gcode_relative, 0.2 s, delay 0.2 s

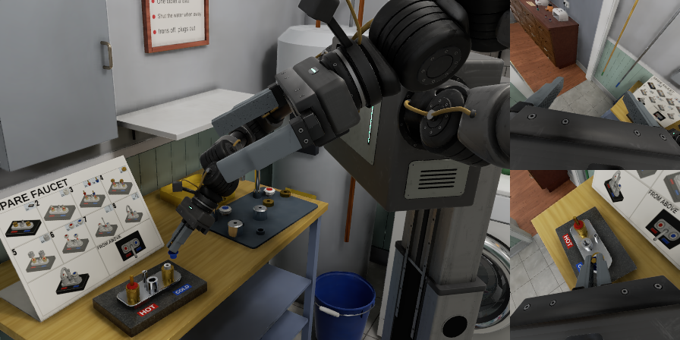R 505 -194 128, 61 23 -76, 35 -94 0, 8. L 448 419 608, 87 -7 -48, -6 -100 4, 110. Base. Camera 509 860 758, -18 -91 -37, -98 19 2

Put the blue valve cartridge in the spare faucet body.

T1 G91 G1 X0.6 Y0.8 Z-3.8 A0.0 B0.0 C0.0 S0.4
